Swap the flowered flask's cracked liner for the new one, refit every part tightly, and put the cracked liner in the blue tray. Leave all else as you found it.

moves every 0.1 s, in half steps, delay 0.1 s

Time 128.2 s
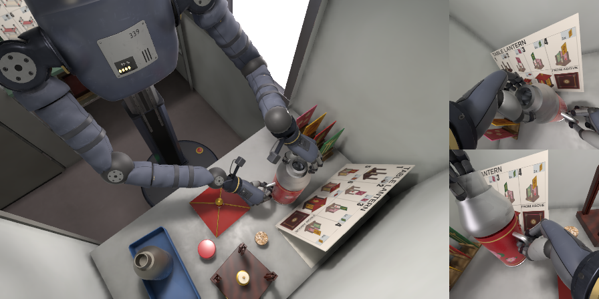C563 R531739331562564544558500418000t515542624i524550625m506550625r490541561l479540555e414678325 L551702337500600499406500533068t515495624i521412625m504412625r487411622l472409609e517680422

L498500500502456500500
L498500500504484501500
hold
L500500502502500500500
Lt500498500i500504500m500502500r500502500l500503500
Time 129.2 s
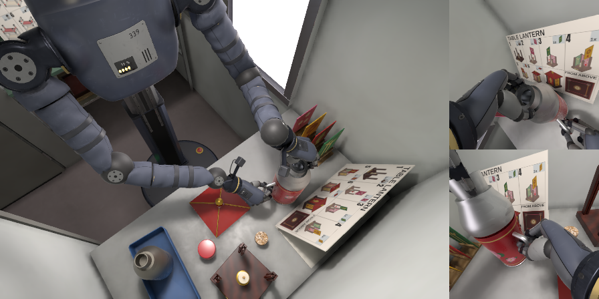C563 R531739331562564544558500418000t515542624i524550625m506550625r490541561l479540555e414678325 L551702337500600500400500498052t515488625i521420625m504421626r487422622l473421609e512682411

Lt503465492i499520497m500510498
Lt504457487i499524495m500512497
Lt504461488i499523495m500510497
L500500500500520500500t504463489i499524495m500513497r500504499l500503500
L502502500500548500500t503468492i499521496m501512497
Ri499496499m500497499 L502502500500574500500t501474494i500518497m501509498r500503500
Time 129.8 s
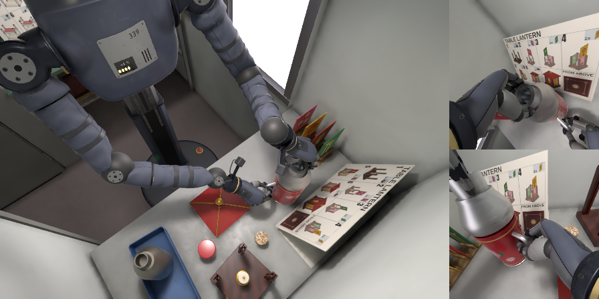C563 R531739331562564544558500419000t515542624i524550625m506550625r490541561l479540555e414678325 L551702337500600501400500504049t516485624i521420625m503422625r487426622l473424609e512682413

L500502500500594500500t499479496i500515498m501507498l500501500
Rm500497499 L500502500498604502500t498484498i500513499m501506499e555460592
Ri499499500m500499500 L498502500498606502500t498487498i500512499
Ri499497499m500497499 L498502502500606502500i500513499
L498502502500606502500t498483497i500514498
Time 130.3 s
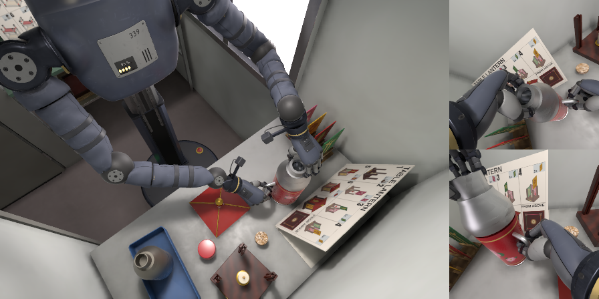C563 R531739331562564544558500418000t515541624i524550625m506549625r490541561l479540555e413678325 L551702337501600500437500578050t516486624i521420626m504422625r487429622l472426609e525673433

L498502502500602502500t499478496i500517497m500508498
L500502502500600502500t500477496m500509498e536462488
L500502502500602502500
L500502502502604502500
L498502502502606502500
